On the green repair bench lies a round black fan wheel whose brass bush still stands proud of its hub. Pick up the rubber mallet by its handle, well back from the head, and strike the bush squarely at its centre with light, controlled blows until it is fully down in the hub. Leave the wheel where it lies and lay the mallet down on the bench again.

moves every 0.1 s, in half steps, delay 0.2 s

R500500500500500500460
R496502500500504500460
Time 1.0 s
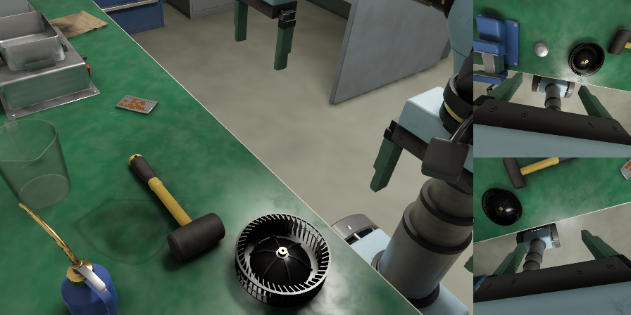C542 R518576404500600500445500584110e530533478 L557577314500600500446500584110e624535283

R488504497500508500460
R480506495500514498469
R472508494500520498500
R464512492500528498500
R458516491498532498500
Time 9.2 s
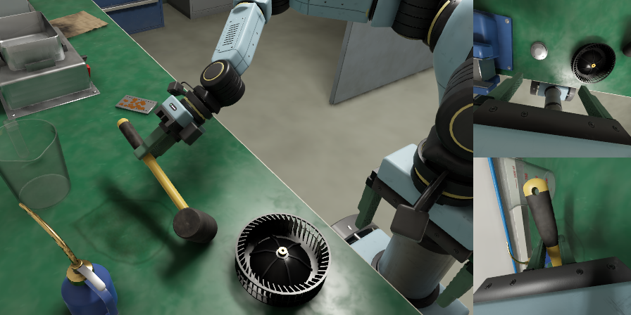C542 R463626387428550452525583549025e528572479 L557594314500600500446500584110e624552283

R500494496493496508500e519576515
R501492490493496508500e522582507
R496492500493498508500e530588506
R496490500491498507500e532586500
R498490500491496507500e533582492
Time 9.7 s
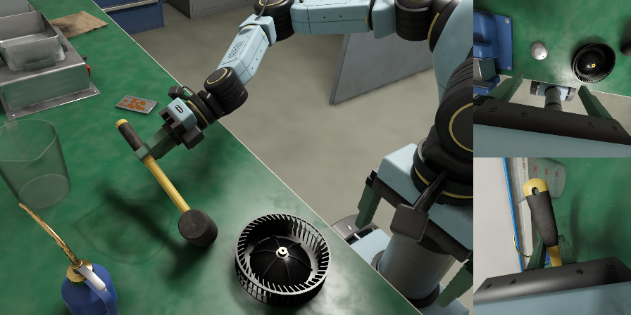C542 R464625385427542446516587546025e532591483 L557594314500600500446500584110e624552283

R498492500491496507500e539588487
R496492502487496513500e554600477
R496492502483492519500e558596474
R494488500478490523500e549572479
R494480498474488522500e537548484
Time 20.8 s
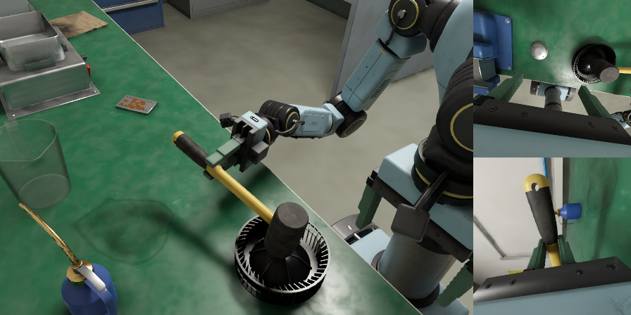C542 R496621373436496423483598509025e582648465 L557594315500600500446500584110e624552283

R494610504530500530500
R487636509534500534500
R504458502487500485500
R512364495468500462500
R502484500496500498500
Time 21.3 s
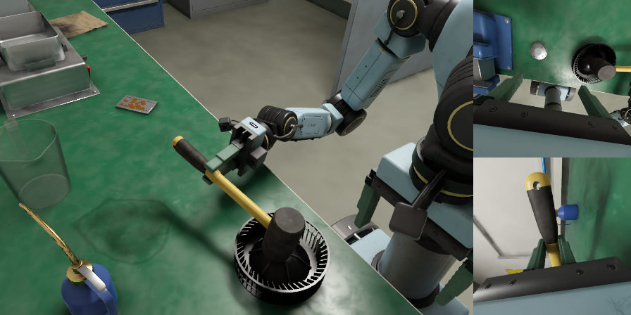C542 R496621374436496423485599507025e583648464 L557594315500600499446500584110e624552283

R488652505537500543500
R494576506517500519500
R510384499468500464500
R512388495476500472500
R496570502517500517500
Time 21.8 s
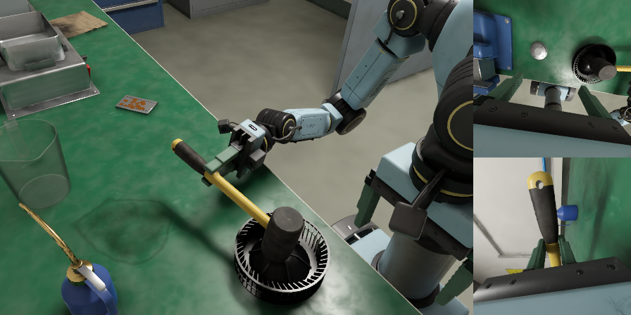C542 R496621374436497423486599507025e583648463 L557594315500600499446500584110e624552283

R488652507537500541500
R500500504496500498500
R512362495467500458500
R506448498489500487500
R490636503534500536500
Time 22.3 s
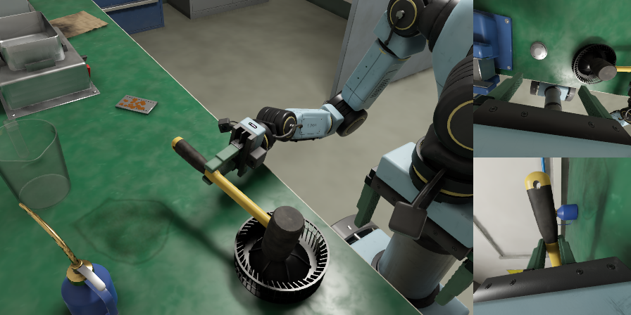C542 R497618374436497423489599505025e584649460 L557594315500600499446500584110e624552283

R490608507526500530500
R508418501476500474500
R516330495459500453500
R510390501468502466500
hold
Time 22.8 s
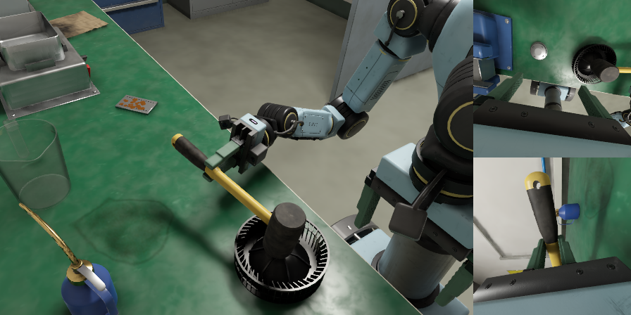C542 R497613373436497423491600503025e584649457 L557594314500600500446500584110e624552283

R498502500
hold
hold
R503496510498498502500
R507510516503496510500
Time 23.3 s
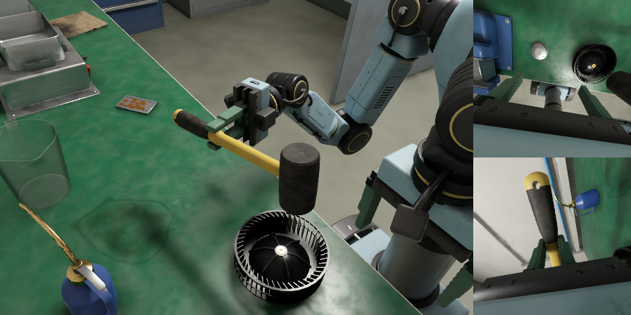C542 R498599373435496424505599491025e582649446 L557594314500600500446500584110e624552283

R497598508528496534500
R486692495550498555500
R492594499520500525500
R510398507470498468500
R512376503474500468500
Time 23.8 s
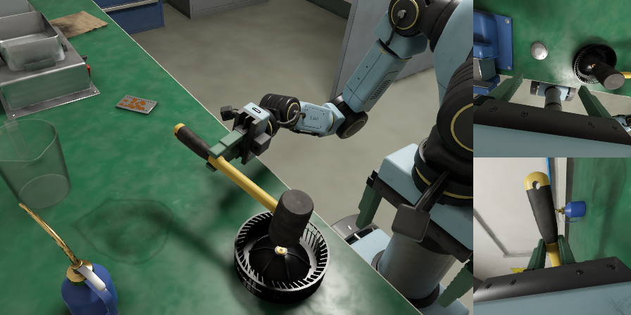C542 R497619374437496422480597511025e583648465 L557594314500600500446500584110e624552283

R498546498511502513500
R486652497537500543500
R498522504502500504500
R512364505467500458500
R508430501487500483500
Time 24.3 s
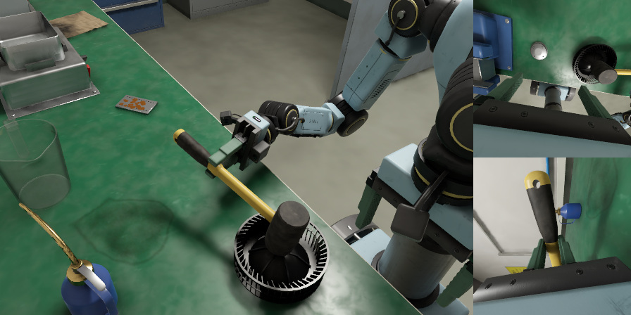C542 R497620375438494422479597509025e583648466 L557594315500600500446500584110e624552283

R490622495530500532500
R488622499528500532500
R506438506479500481500
R514364505468500462500
R500506500500502500500
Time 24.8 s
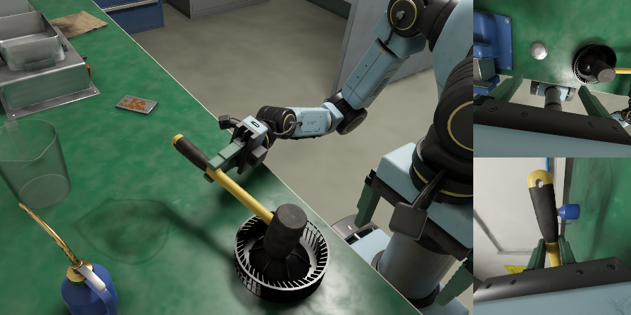C542 R497621375438495422480598509025e584648465 L557594315500600499446500584110e624552283

R484656495537502543500
R494560502513500515500
R514372507466498462500
R518338505461500457500
R508424507478502474500
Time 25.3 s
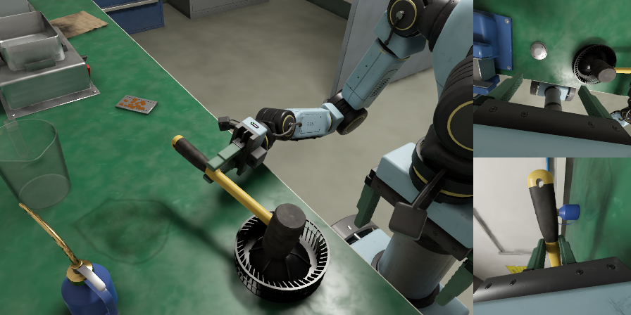C542 R497619375438495422483598508025e585649463 L557594315500600499446500584110e624552283

hold
hold
hold
hold
R490610495526498528500
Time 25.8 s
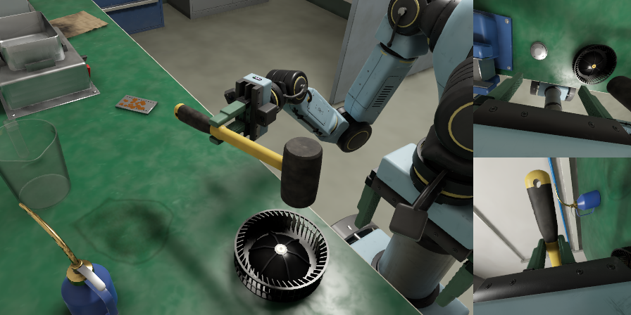C542 R499598376437495423502600492025e583649448 L557594314500600500446500584110e624552283

R485710491554498556500
R494598500523500522500
R510386499468500464500
R510392497474500470500
R496564502519500519500
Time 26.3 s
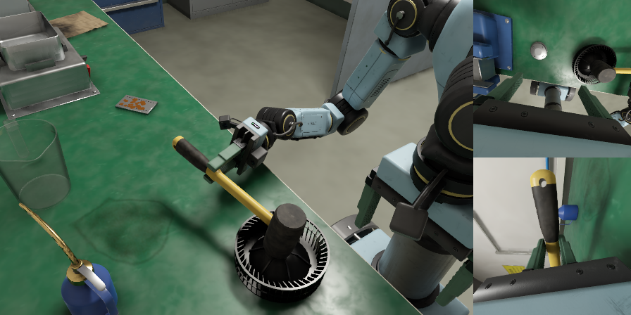C542 R497620375437496422482598510025e585649463 L557594315500600499446500584110e624552283

R488648505538498539500
R500498504496498496500
R512362497471500458500
R506444498491502489500
R490636501532500538500
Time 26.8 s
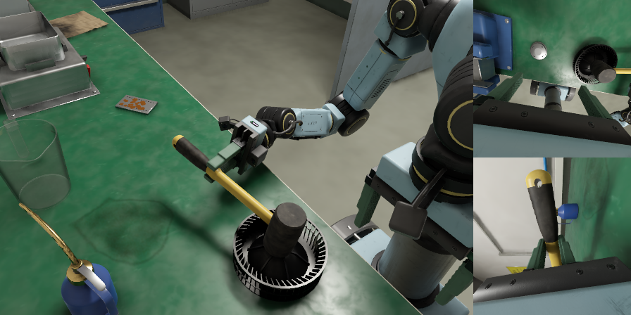C542 R498618375438497422486599507025e585649461 L557594315500600499446500584110e624553283

R490610505524500530500
R506424504478500474500
R512364497474500466500
R500512502504500504500
R488658503539500543500
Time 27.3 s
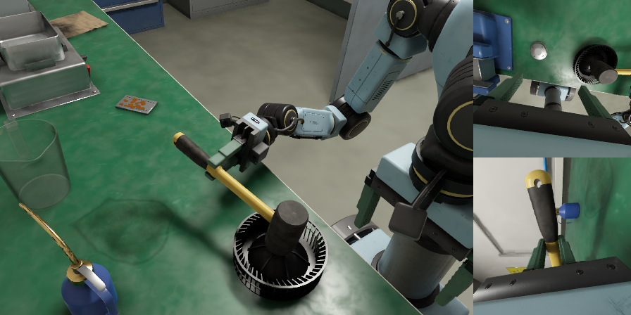C542 R498613374438497422488599505025e585650457 L557594314500600500446500584110e624553283

R496562504513500515500e512500535
R512384497468498464500
R514340497461500455500
R506418504480502475500
R500484504
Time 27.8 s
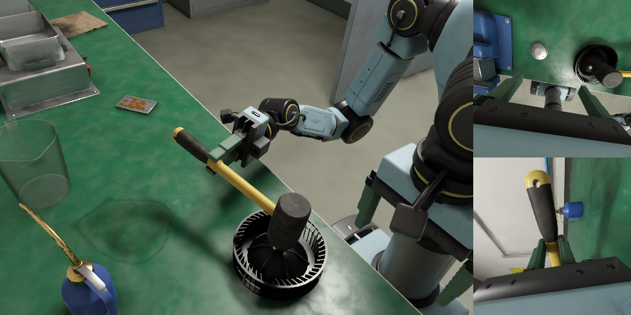C542 R498609374437496422492600501025e586650453 L557594314500600500446500584110e624553283

hold
hold
R502500498496498498500
R498500500
R488500503
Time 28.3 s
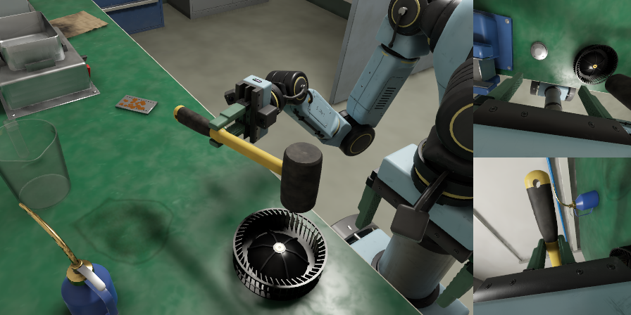C542 R499599375436496423502600493025e584650445 L557594314500600500446500584110e624552283

R474502506498502500500
R459504509500502500500
R449506513502502502500
R439510518504504504500e461486517
R428516521504504506500e457484521
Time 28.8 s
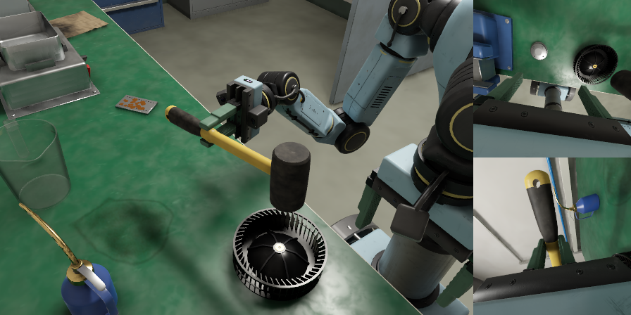C542 R494600376437496423501600494025e580649447 L557594314500600500446500584110e624552283

R416524523507504509500e450478529
R412534526513506513500e450474535
R422548525517508517500e461478538
R438564522521510517500e478486535
R467570514525510512500e499498514
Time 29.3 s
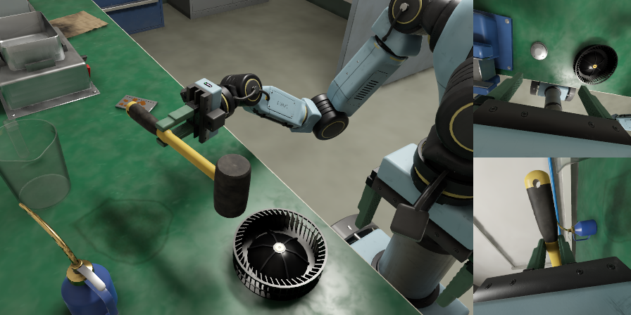C542 R473606381434497425492600503025e567643454 L557594314500600500446500584110e624552283

R491566507528512502500e517510487
R504548502527512488500e523516461
R506526502522514477500
R504510504518514473500
R504508504518514469500
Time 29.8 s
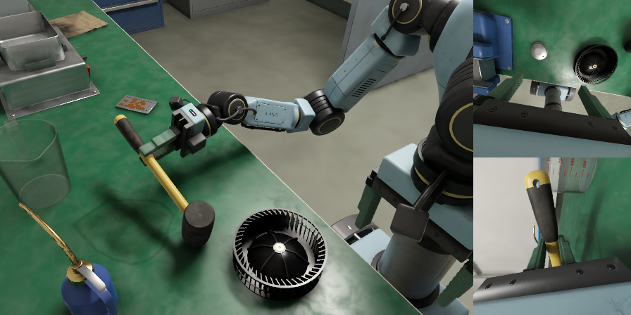C542 R464623385427511433486594530025e566643455 L557594314500600500446500584110e624552283

R504508506518512469500
R504508504516512469500e469482480
R504510504516510467500e449468521
R504510504516510467500e437460538
R501512508516510467500e445460516
